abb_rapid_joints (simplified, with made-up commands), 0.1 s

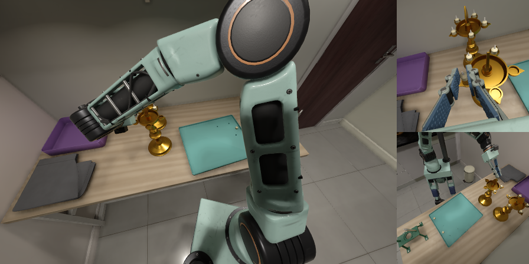R joints -27 33 62 111 -95 61 -70, 339 528 1101, 69 36 -63, 46 -89 0, 17. Torso joints 373. Base. Camera -6 151 1503, 61 13 -78, 21 -98 0
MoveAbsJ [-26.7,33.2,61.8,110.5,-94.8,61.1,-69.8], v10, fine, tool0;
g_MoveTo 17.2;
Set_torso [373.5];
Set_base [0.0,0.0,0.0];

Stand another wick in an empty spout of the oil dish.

MoveAbsJ [-26.3,33.7,61.1,112.4,-97.5,59.0,-68.5], v100, fine, tool0;
g_MoveTo 15.2;
